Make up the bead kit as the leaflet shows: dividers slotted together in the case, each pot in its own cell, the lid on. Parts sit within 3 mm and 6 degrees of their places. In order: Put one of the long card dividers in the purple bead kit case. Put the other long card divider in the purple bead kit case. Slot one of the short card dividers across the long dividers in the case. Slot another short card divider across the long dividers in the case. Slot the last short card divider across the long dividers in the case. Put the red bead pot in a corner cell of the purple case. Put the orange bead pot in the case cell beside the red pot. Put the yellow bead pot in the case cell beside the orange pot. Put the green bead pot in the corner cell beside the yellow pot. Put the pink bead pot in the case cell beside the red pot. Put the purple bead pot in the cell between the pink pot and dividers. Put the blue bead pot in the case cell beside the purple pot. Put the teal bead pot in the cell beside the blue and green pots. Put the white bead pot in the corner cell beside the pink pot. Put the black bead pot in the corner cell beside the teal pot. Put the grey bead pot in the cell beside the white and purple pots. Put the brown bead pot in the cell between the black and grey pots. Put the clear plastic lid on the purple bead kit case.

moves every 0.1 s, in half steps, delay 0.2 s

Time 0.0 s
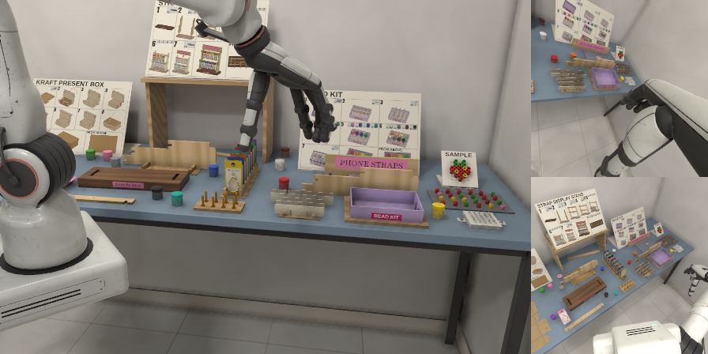C520 R508563478499600500583501556136t521485675i530648677m506649678r482650673l460647646e382485460

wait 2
Ri501500500m501500500r500485502l500497502
Ri503500500m502500500r501441491l502469509
Rm503500500r502417458l509424494
Ri502501500r503434425l510416453
Rr501474440l505452435
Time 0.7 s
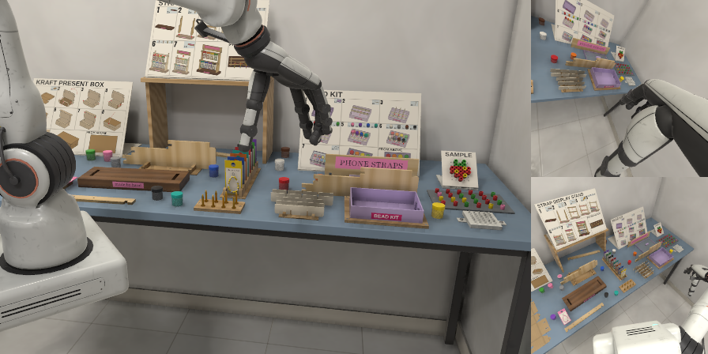C520 R508563478499600500583501556136t521485675i533648677m508649678r483584658l464604654e382485460

Rr501495474l502489452
Rr501500497l500501485
Rr501500497l501500497
Rr500501495l501500497 B504500500
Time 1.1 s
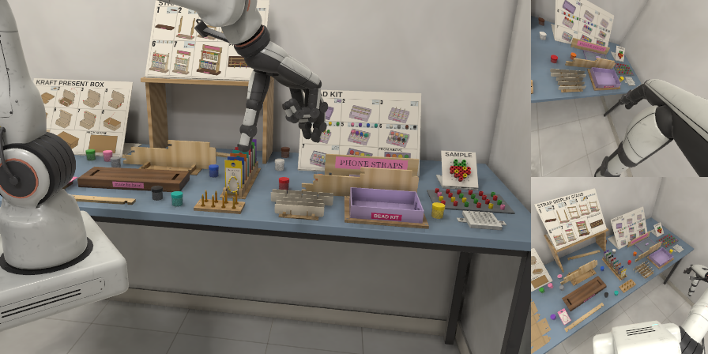C520 R508563478499600500583501556136t521484675i533648677m509649678r485556600l470555588e382485460

Rl500501496 B515500500
R502500501r500500497l500500498 B529500500
Rl500500499 B542500500
B552500500
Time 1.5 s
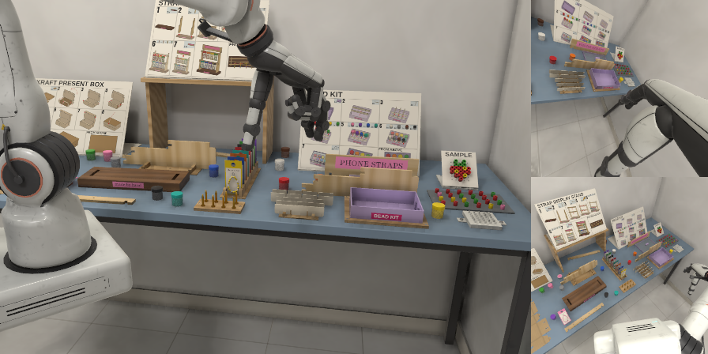C520 R513562481500600500583500556136t521484675i533648677m509649678r486557595l469555585e387485463

B558500500
B560500500
B557500500
B553500500
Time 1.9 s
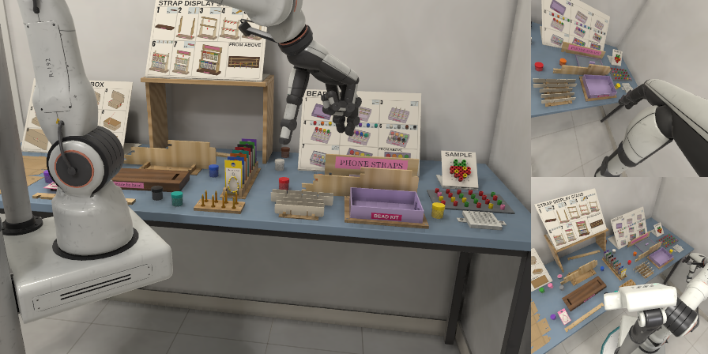C520 R534563495499600500583501556136t521484675i533648677m509649678r486557594l469555585e407485477

B542499500
B530499500
B517500500
hold
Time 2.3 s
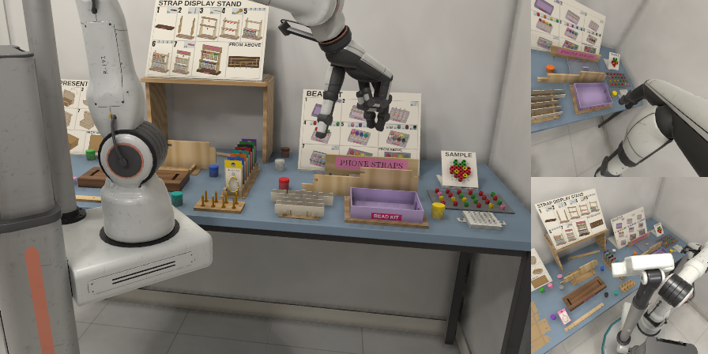C520 R550563506499600500583501556136t521484675i533648677m509649678r486557594l469555585e423485488

hold
hold
hold
hold
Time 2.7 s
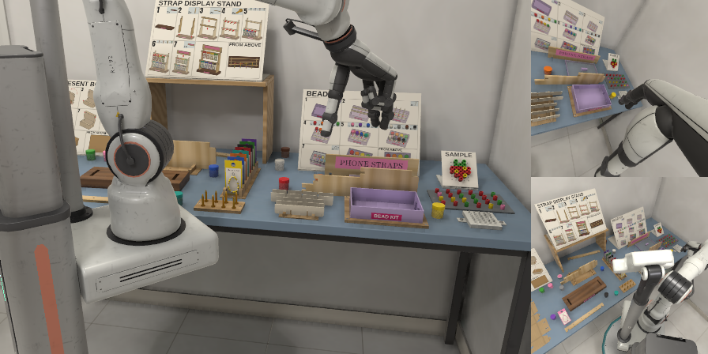C520 R551562506499600500583501556136t521484675i533648677m509649678r486557594l469555585e424485488

hold
hold
R494510518500494500500t500505501i501495501m500495500
R489520538500488500500t500510502i501489501m500489500
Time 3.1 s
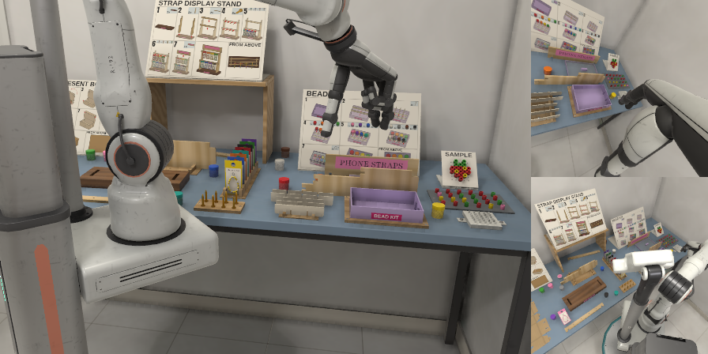C520 R551563506499600500583501556136t521484675i533648677m509649678r486557594l469555585e424485489

R484532558500482500500t500512501i500490500m500488500
R479540571500478500500t500512500i500494498m500488500
R477546582500474500500t500510500i500493499m500488500
R475548585503472499500t500511500i500489500m500488500
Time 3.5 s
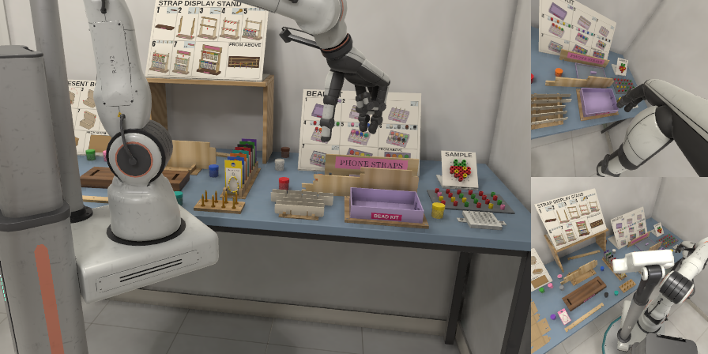C520 R548569518499600499575501566115t522499677i534634678m509635678r486557594l469555585e425485487

R477548586503472499500t500511500i500488500m500488500
R476548583503472499500t500510500i500488500m500488500
R476548583503472499500t500510500i500489500m500488500
R475548585503474499500t500509500i500488500m500488500
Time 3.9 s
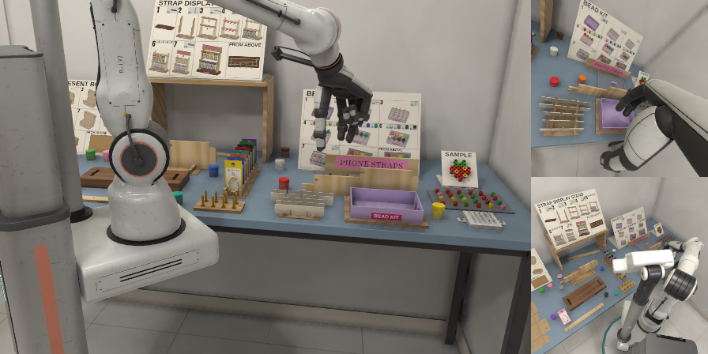C520 R543580537499600499559501581086t522512677i534620678m509619678r486557594l469555585e431484487

R476548588503472499500t500509500i500488500m500488500
R477548586503472499500t500509500i500488500m500488500
R477548586504472500500t500510500i500488500m500488500
R477546582504474500500t500510500i500487500m500488500
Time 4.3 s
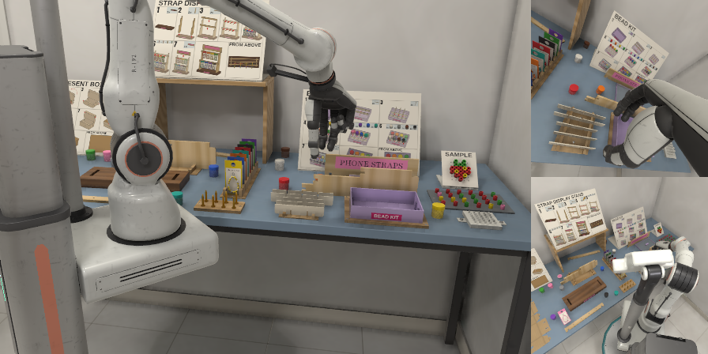C520 R538591556500600498540502591058t522524677i534604678m509603678r486557594l469555585e441484490

R476544579504476500500t500511500i500487500m500488500
R479540571504478498500t500511500i500487500m500488500
R486528555504482498500t500512500i500494500m500494500
R489520538504488500500t500512500i500495500m500495500
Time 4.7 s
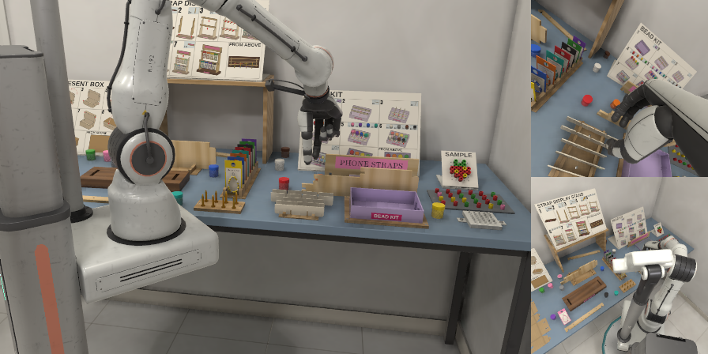C520 R533601573500600499523501597028t522537677i534587678m509587678r486557594l469555585e451486496

R494508518504494500500t500503499i500496499m500497499
R498500503t501513496i499490498m500491497r500500497l501501497
Rt500504500i500499500m500499500r500500501l501500500
Rt500511498i499497499m500497499r500500499l500500499
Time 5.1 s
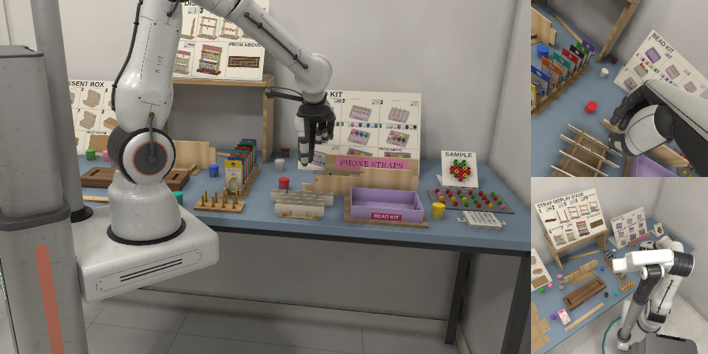C520 R531604579500600500517500599009t522549676i533579677m509580677r486557593l470555584e455487499

R500498500500500500500t499495502i500504501m500504502r500500501l500500501
Rt499497501m500503501l500500501
R499504497r500500501
R499516497e500516500
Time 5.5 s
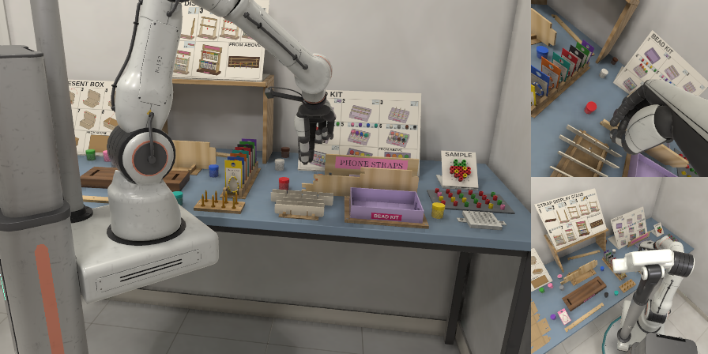C520 R532604579500600500517500599008t521551676i533581678m509581678r486557593l470555584e455487499

R499532497e500534500
R498544499e502544501
R498548499e503544502
R498546499e503542502
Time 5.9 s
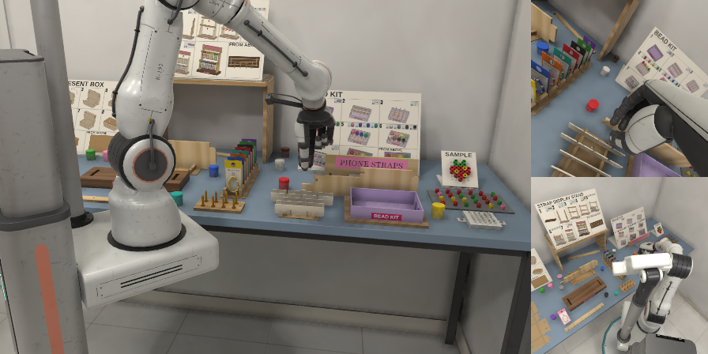C520 R531611579500600500517500599009t521551677i533581678m509582678r486557594l469555585e455493499

R501538498e500540500
R501534498e498540499
R499524497e493538496
R498510499e495522497
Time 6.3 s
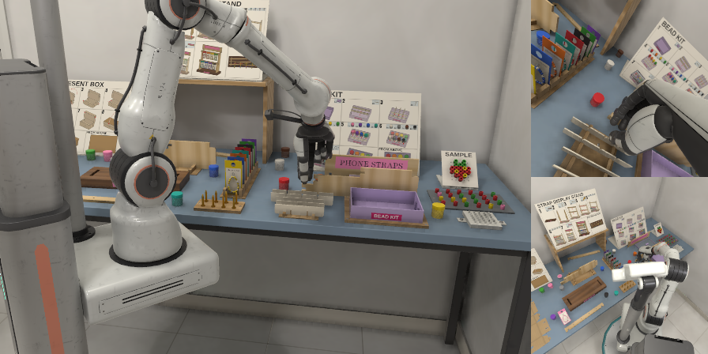C520 R532620579500600500517500599009t521551677i533581678m509582678r486557594l469555585e456502499

hold
hold
hold
hold
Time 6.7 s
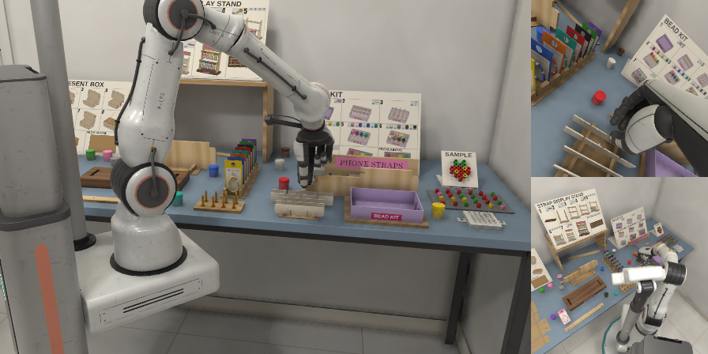C520 R532622579500600500517500599009t521551677i533581678m509582678r486557594l469555585e455504499

R500502493
R502508489
R502516489500498500500
R501524494
R500524496
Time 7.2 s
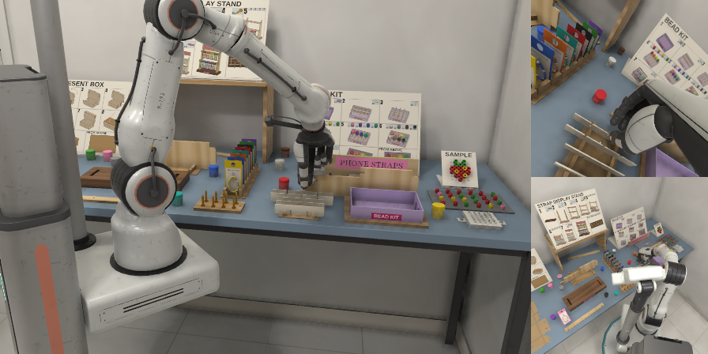C520 R532623577500600500516500599009t521551677i533581678m509582678r486557594l469555585e456505499

R499522497
R498518499
R498514499
hold
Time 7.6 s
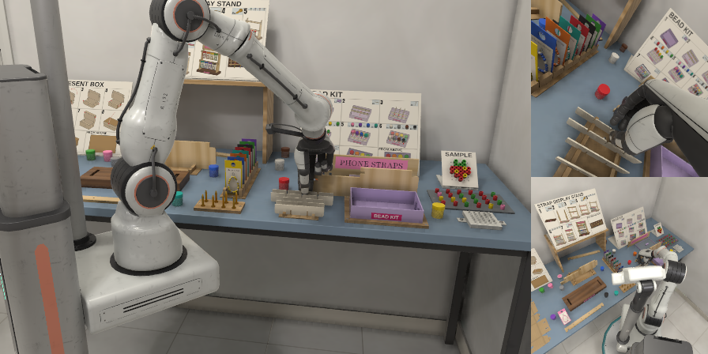C520 R532628577500600500516500599009t521551677i533581678m509582678r486557594l469555585e458506501

hold
hold
hold
hold
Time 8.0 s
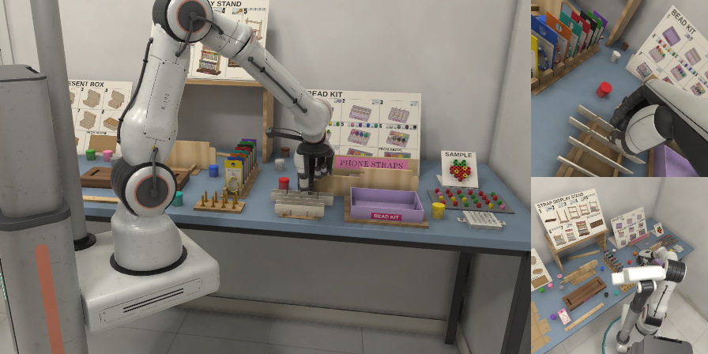C520 R532630577500600500516500599009t521551677i533581678m509582678r486557594l469555585e459506501

hold
R499498497
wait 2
R498498499
Rt500503500i500497500m500497500
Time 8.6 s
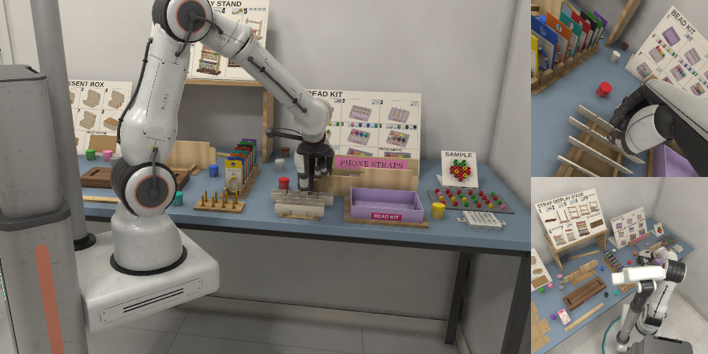C520 R532630577500600500516500599009t521551677i533581678m509582678r486557594l469555585e458506501

R498498496t500505500i500495500m500495500
R500498493t500505500i500494500m500495500
Rt500505500i500494500m500495500
R499496497t500500499i500498500m500499500
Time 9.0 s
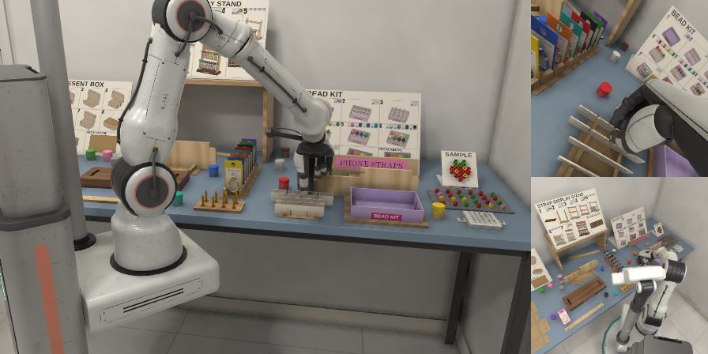C520 R532629576500600500516500599002t521555677i533578678m509578678r486557594l469555585e458505500

R498484499t500504499i500498499m500499499r500500499l501500499
R499466497t501508497i499497498m500497498r500500496l501501496
R502450497
R510442494i499496498m500496498r500500496l501501496
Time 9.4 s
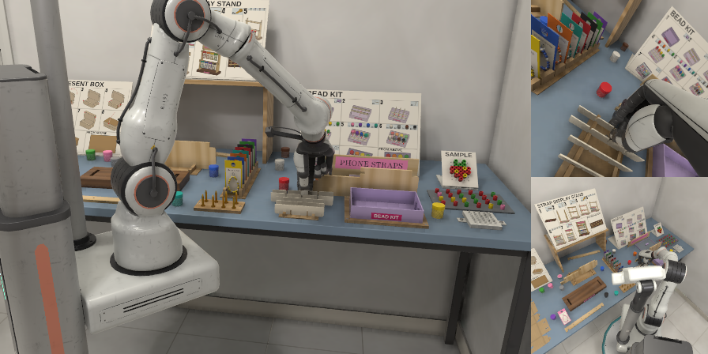C520 R532627576500600500516500599000t521555677i534576679m509576678r486557593l470555584e456505499

R534450490r500500496l501501496
R563460484r500500496
R582470479502500501500i499496499r500501496l500501497
R591476475r500501496l500501497
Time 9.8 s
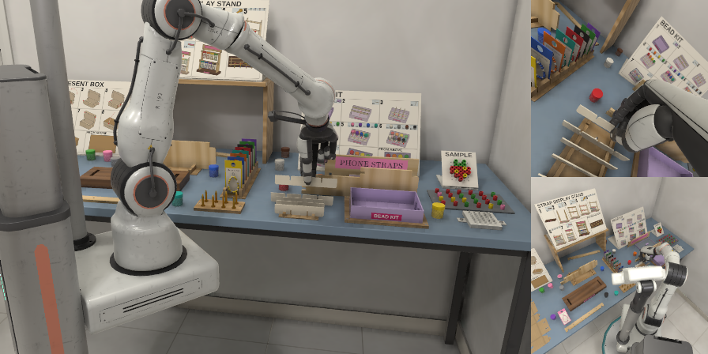C520 R537616575500600500516500599000t521556676i534575678m509576678r486557587l470557578e457505498

R596480476503502499500
R597480474r499501496l500501497
R597482474503500499500
R594486475504500498500
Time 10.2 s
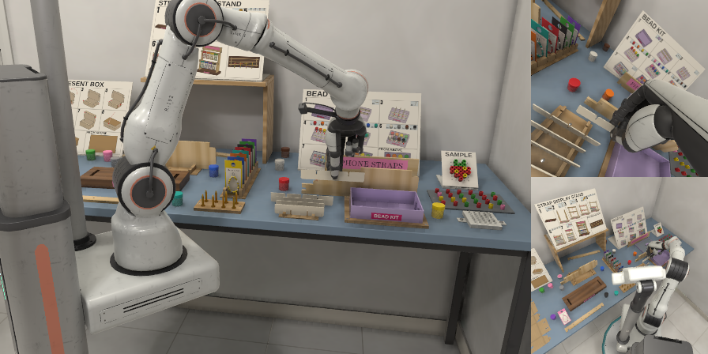C520 R558611570500600502516498599000t521556676i534575678m509576678r486558583l470558575e470509500

R594494475504502498500t501507498r500502499l500501499
R589500476504502498500
R575516479504500498500
R550530486r499502499
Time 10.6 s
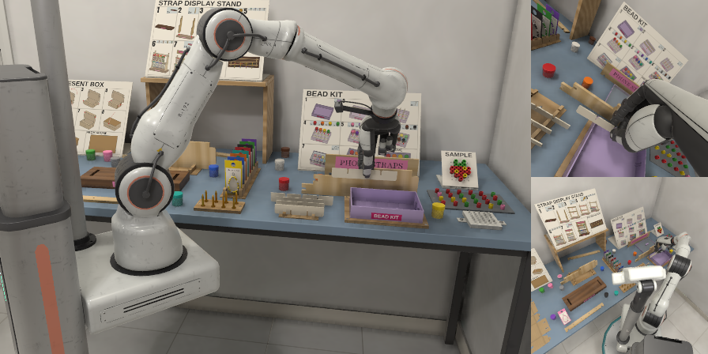C520 R579609564500600504517496599000t521556676i534575678m509576678r486559580l469559573e485518501

R525536494
R507532497
R498520499
R496504500501502498500
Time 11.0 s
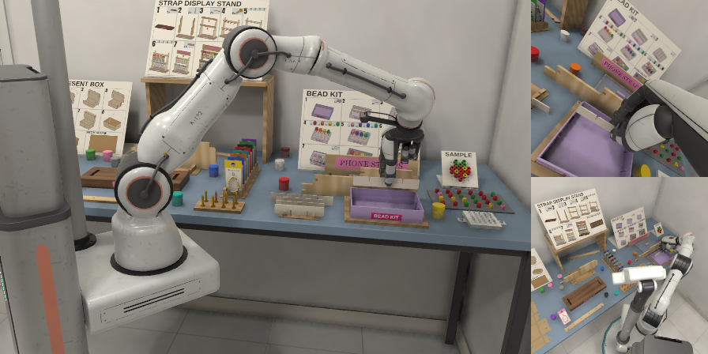C520 R589616562500600506516495599000t521556676i534575678m509576678r485561579l469560572e493523501

hold
R498496499501500498500
hold
hold
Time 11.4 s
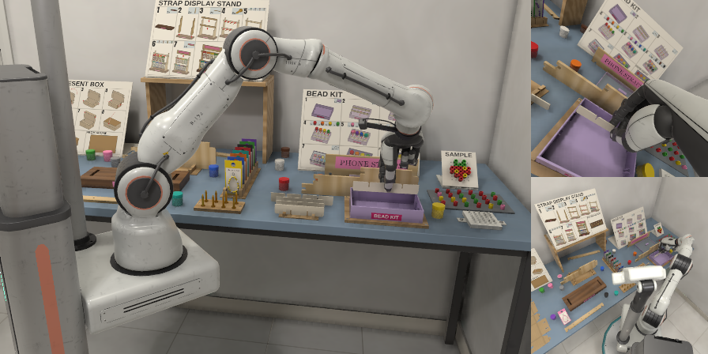C520 R589617562501600506517494598000t521556676i534575678m509576678r485561579l469560572e492523501

R498500499
R497502501
R497506501502502501500
R497508501
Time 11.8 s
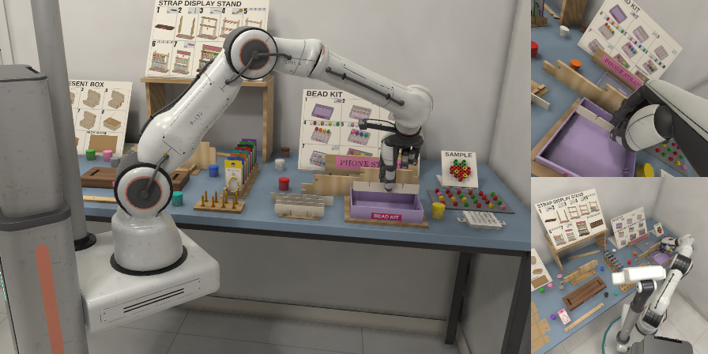C520 R589618562501600506517494598000t521556676i534575678m509576678r485561579l469560572e492523501

R498510499
R498510499501502498500
R498510499
R498508499
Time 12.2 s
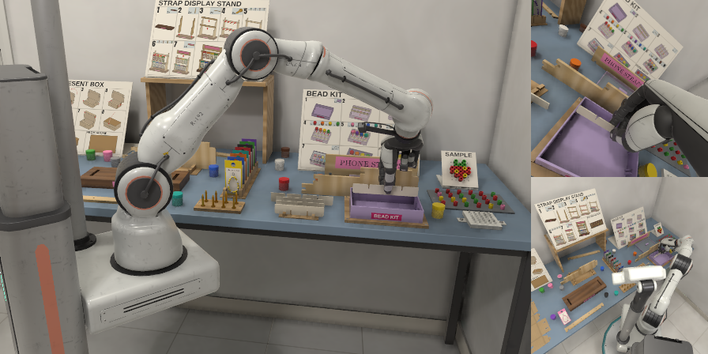C520 R589620562501600507518493598000t521556676i534575678m509576678r485561579l469560572e493523501

R500508500
R498510499
R498510499
R498510499
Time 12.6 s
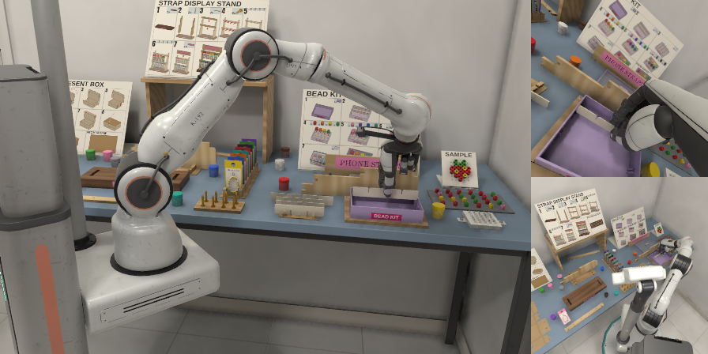C520 R589622562501600507518493598000t521556676i534575678m509576678r485561579l469560572e493524501

R498510499
R498508499
R498508499
R498510499
